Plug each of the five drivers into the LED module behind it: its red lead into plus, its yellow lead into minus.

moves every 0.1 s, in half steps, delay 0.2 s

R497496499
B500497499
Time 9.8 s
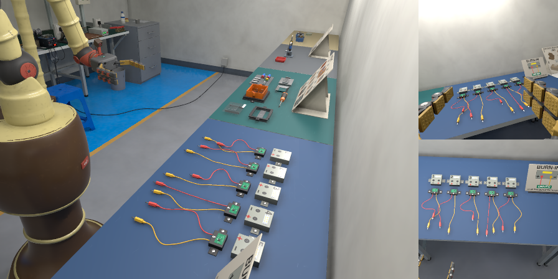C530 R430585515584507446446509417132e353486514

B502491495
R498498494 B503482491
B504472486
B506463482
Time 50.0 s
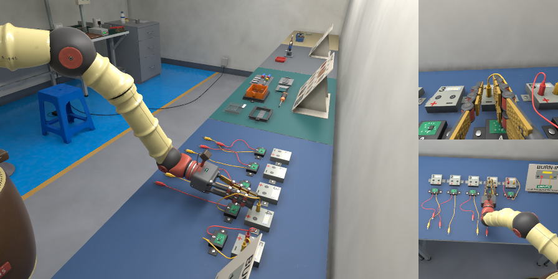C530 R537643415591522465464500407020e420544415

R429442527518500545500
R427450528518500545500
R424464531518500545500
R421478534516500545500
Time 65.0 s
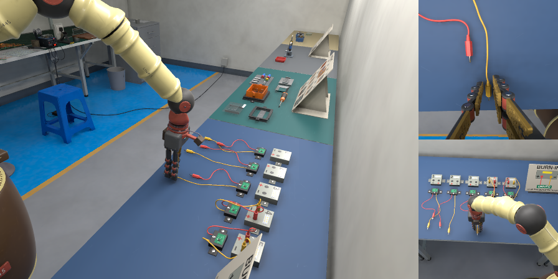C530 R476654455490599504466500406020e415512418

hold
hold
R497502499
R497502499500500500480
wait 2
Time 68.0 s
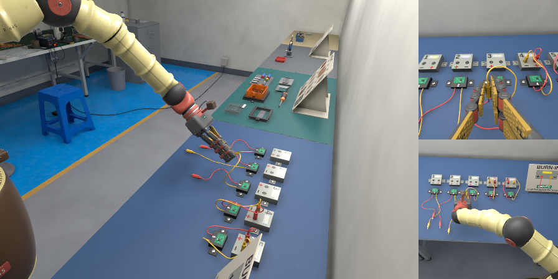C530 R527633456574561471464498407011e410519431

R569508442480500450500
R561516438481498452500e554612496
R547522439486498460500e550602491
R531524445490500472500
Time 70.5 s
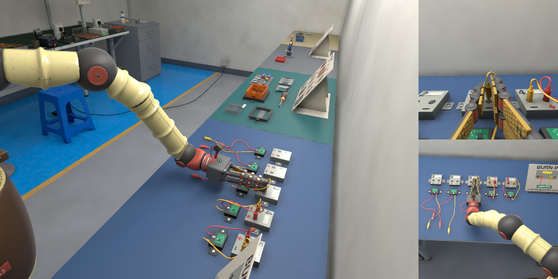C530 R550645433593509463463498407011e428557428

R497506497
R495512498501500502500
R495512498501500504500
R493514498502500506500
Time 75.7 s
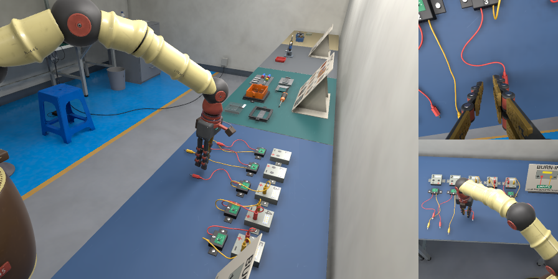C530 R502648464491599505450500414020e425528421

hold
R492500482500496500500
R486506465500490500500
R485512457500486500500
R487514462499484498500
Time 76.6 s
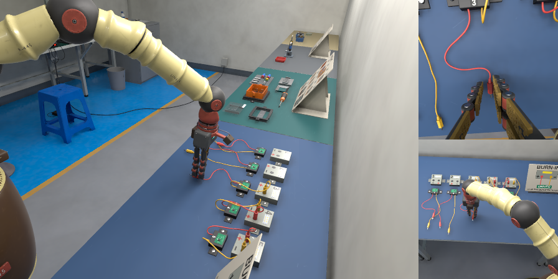C530 R500653455491599504460500408020e425525417

R497502497
hold
R497500499
hold
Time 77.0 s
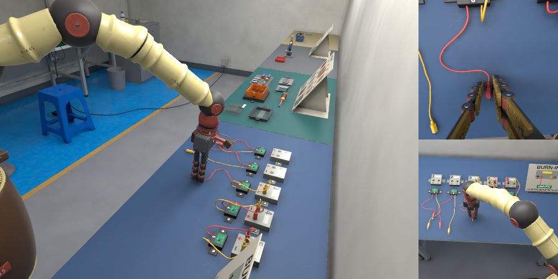C530 R500656454490599503462499407020e426527418

hold
hold
hold
R497500497502500499480
hold
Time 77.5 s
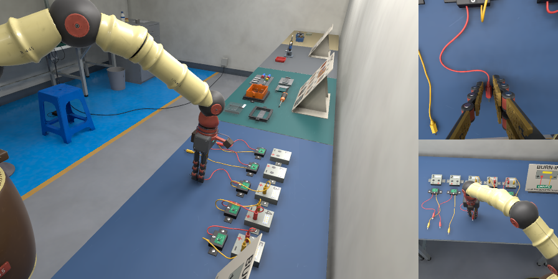C530 R500656455490600503462499407020e426527418

hold
R497500499
hold
hold
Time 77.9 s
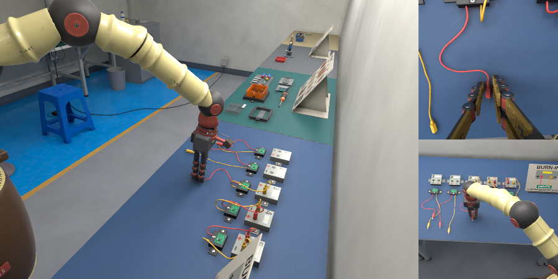C530 R500656454491600503462499408017e426527418

hold
hold
hold
R500488500498500494500
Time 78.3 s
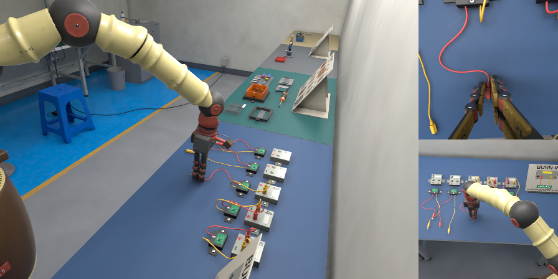C530 R500656454491600503462499408011e426527418

R506476498495500487500
R513458493490500478500
R518448492488500470500
R530444489483498464500
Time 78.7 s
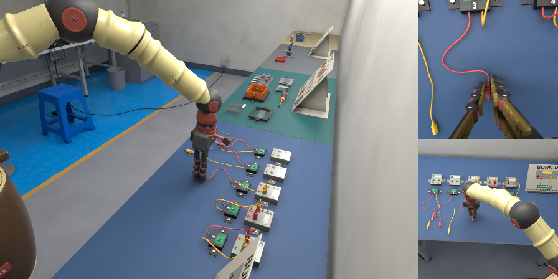C530 R501654454495600502462500408011e424525418

R542444487481498458500
R550450487480500454500
R552458486480500454500
R555466487480498454500
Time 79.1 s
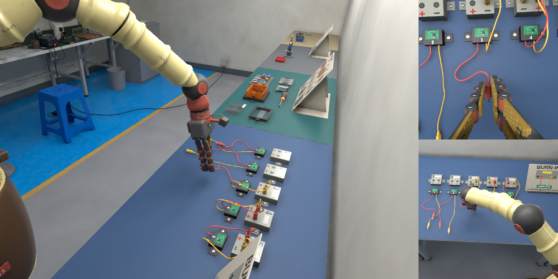C530 R509642452525596489463499407011e416515420

R557470487479498452500
R557474487479500452500
R557478487481500452500
R557484487481498452500
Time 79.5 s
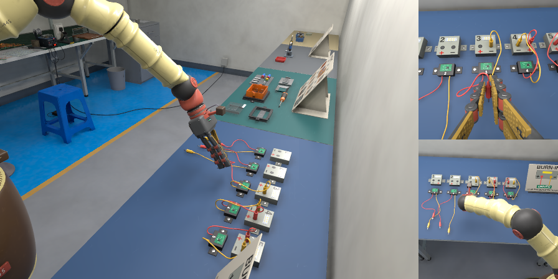C530 R521636449555580477463498407011e412514423

R559488488481498452500
R559492488481500452500
R559500486479500452500
R558508484479498452500e542606523
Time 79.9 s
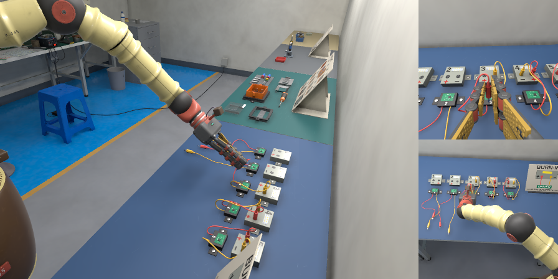C530 R534633446578554468463498407011e414523427

R556514485482498453500e547616520
R546520486485498458500
R535524486486498467500
R525520487491498480500
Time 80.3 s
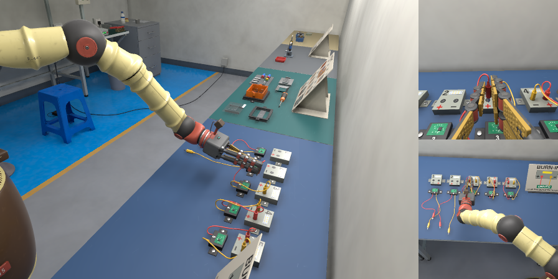C530 R547636444590522463462498407011e421542432

R519518489
R510508492
R501502496
hold
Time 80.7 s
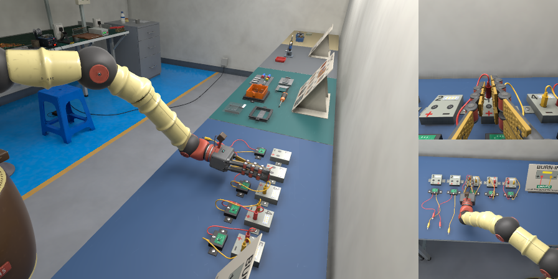C530 R553641442592509463463497407011e426557432

hold
R497500499502500499500
R499502498
R499506498
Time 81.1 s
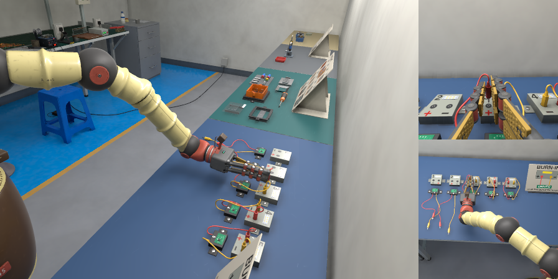C530 R553642442592509463463497407011e427558432

R497506499
R496506499
R496502499
R497502497502500499500
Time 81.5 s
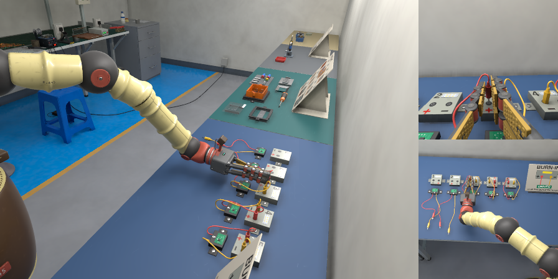C530 R554644442592509463463498407011e427560432

R497504497
hold
R496502499
hold
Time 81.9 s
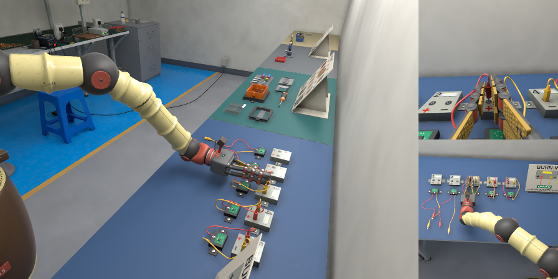C530 R554645442592509463463499407011e427561432

hold
R496502499
R496506499501500502500
R496510499501500504500
R493514498
R493514498502500506500
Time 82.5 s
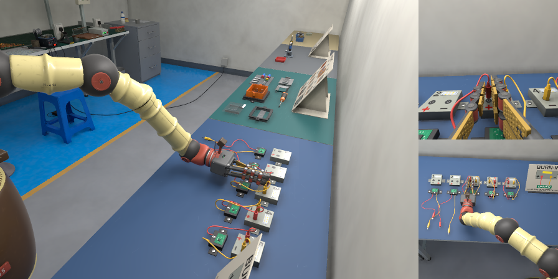C530 R554646442592509463463499407011e427562432

R491518499
R490522497
R490526497
R490522497501500508500
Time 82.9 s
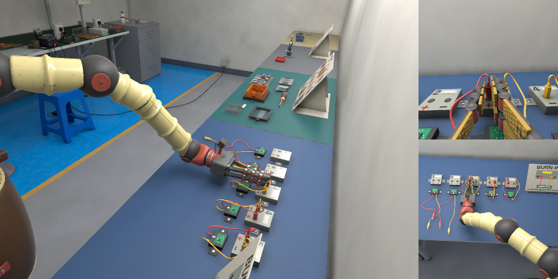C530 R554647442592510463462499407011e427563432

hold
R490518497502500506500
hold
hold
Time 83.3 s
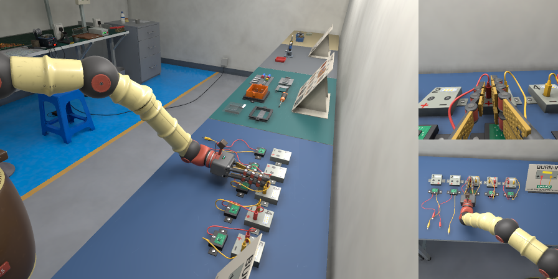C530 R554648442592511463463499407011e428564432

R495506498501500502500
R497496499498500501510
R497494499498500501509
hold
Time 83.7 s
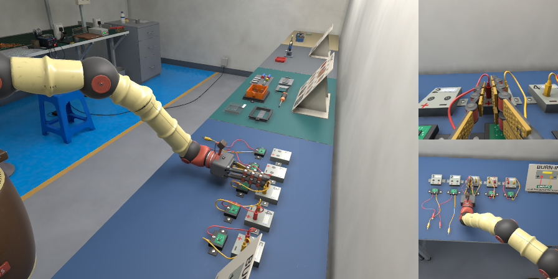C530 R554648442592510463463499407011e428564432

hold
hold
hold
R496492499503500501500
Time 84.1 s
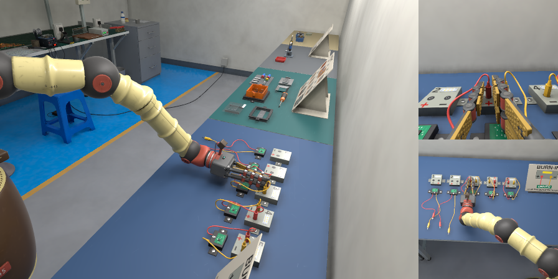C530 R554648442592510462462498407020e427564432

R486486503506500504500
R473474507508500512500
R460460514511500519500
R448450520514500527500
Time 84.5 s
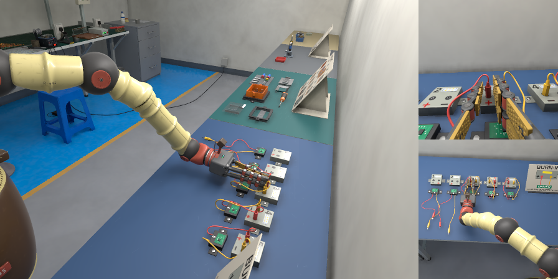C530 R552647442592513463463500407020e427561432

R435440527514500535500
R425432528516502541500
R416438519518502545500
R410450508518500545500
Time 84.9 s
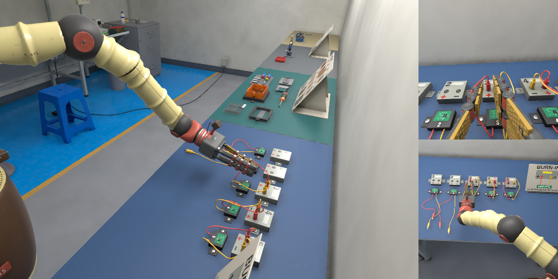C530 R542638446588533465463500407020e420539432

R404466491518500545500
R402478479518502545500
R401490471518502547500
R401496467518500547500
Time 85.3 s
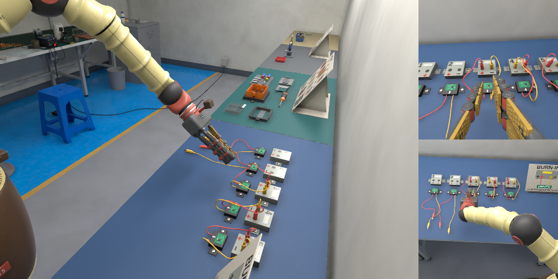C530 R523628448573562471463500407020e408513426

R403500464518500545500
R402506462518500545500
R400512463518500547500
R400520467518500547500
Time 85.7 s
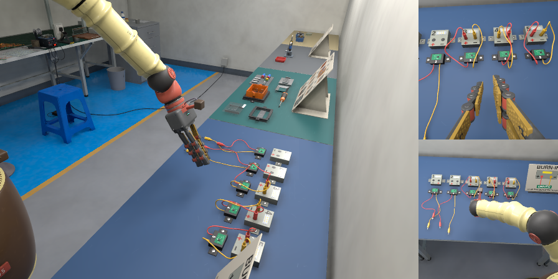C530 R499628440545587482463500407020e401498416

R402530473518500547500
R405540478518500545500
R419544486516500539500
R437544495514500533500
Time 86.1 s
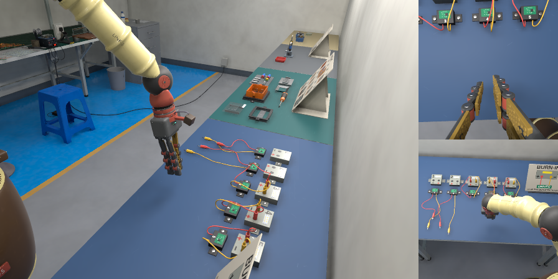C530 R481633433518598493463500407020e399493407

R456538501510500524500
R473528503508500516500
R486514503
R494502500501500504500
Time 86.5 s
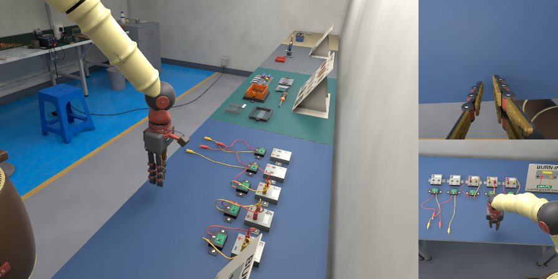C530 R467644432493600503463500407020e404496405

hold
hold
hold
B500505500
B500513500
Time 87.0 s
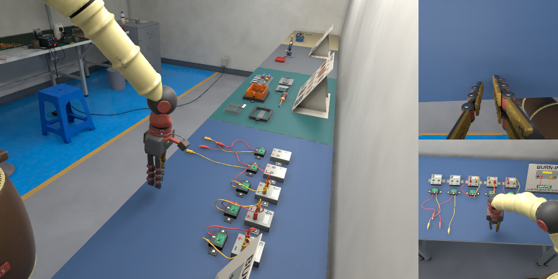C530 R466645432490599504463500407020e406498405

B500522500
B499530501
B499537501
B499544501
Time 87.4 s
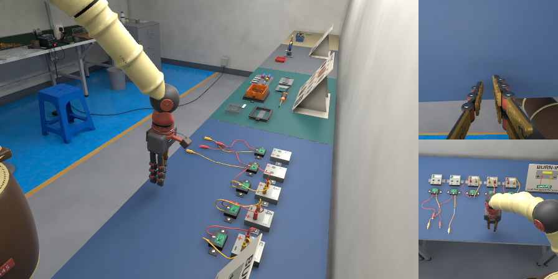C530 R468645437490599504463500407020e409498410

B499549501
B499552501
B499554501
B499554500
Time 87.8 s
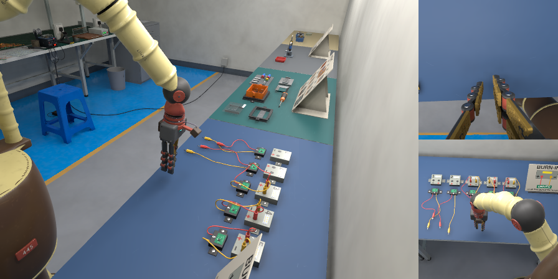C530 R475645455490599504463500407020e415498427

B499553500
B499550501
B499545501
B499539501
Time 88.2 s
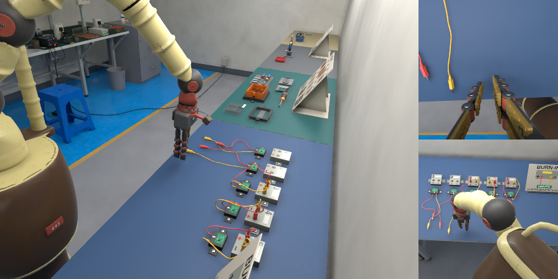C530 R483645476490599504464500407020e424498449

B499531501
B500523500
B500515500
hold
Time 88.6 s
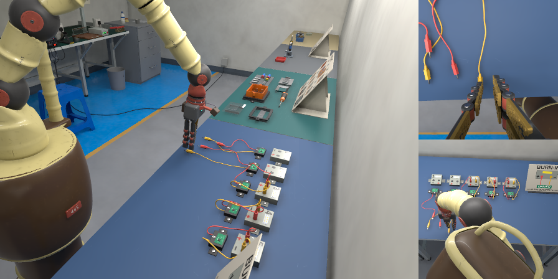C530 R489645493490599504464500407020e430498465

hold
hold
hold
hold
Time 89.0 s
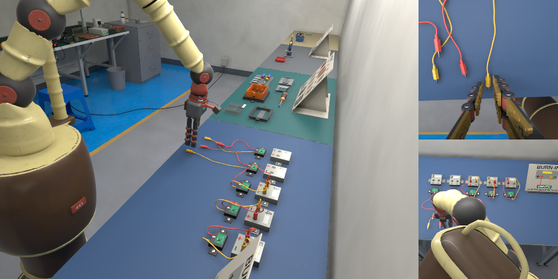C530 R490645496490599504464500407020e431498468

R501512502500502500500
R502526499500504500500
R501532497500504500500
R500530500500504500500
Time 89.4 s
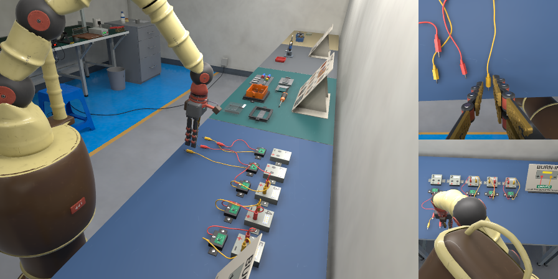C530 R491646496490599504463500407020e432499469

R498526501
R498518501
R497510499
R495508498
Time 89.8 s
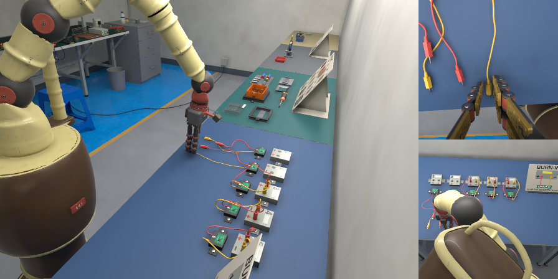C530 R491654496490599504461500408020e436503470

hold
hold
hold
R497502499
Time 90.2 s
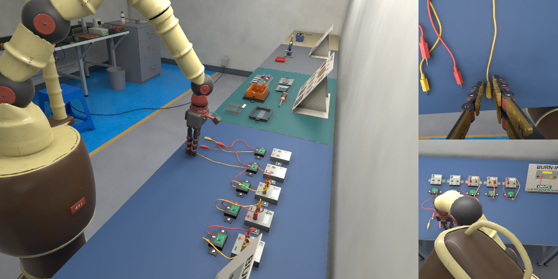C530 R491656496490599504461500408020e437505470

R497502499500500500480
hold
hold
hold
hold
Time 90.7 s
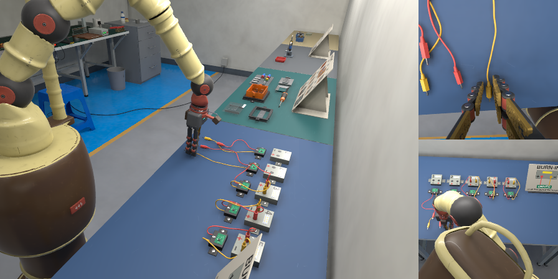C530 R491656496490599503461499408018e437505471

hold
hold
hold
R498498501
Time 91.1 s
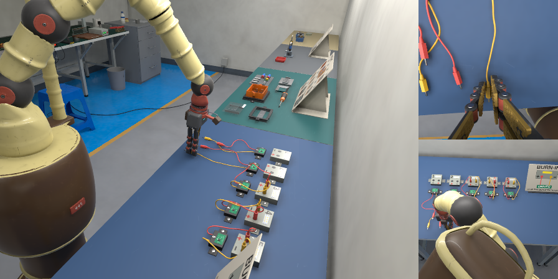C530 R491656496490599503461499408012e437505471

R504486499499500492500
R511470496495500485500
R523452494490500478500
R539444491488498470500
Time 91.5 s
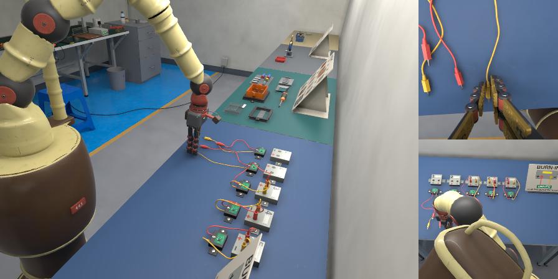C530 R492655496494600503461500408011e436504471

R557444488483498464500
R572448488479500459500
R581456489480500454500
R586462491479498452500
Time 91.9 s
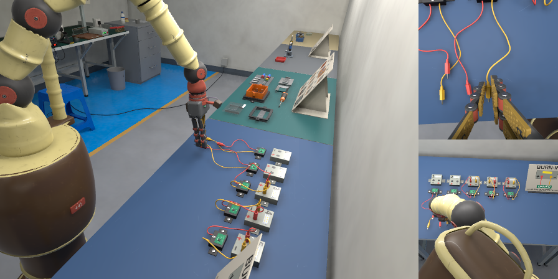C530 R503644494517598493461500408011e428497471

R585468487479498452500
R585472483479498452500
R583476477479498452500
R581480472481498452500
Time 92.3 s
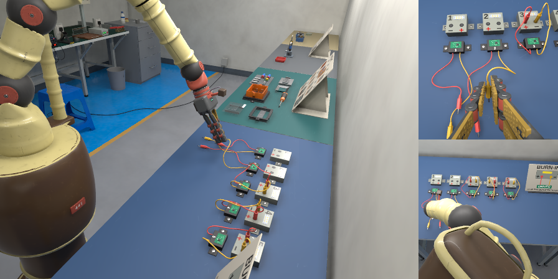C530 R521637491548585479462499407011e426498474

R579486466480498450500
R577490460480498450500
R575494455480498450500
R571500448479500452500
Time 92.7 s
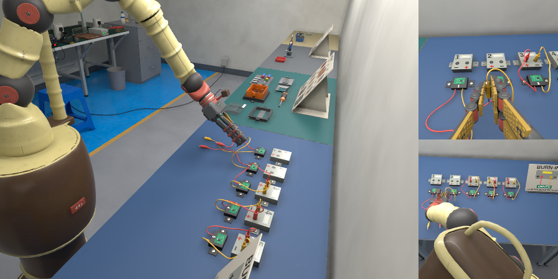C530 R539634485573561469463498407011e429508477

R564508442479498452500
R559516439481498452500
R545522442485498458500
R530526447488498470500
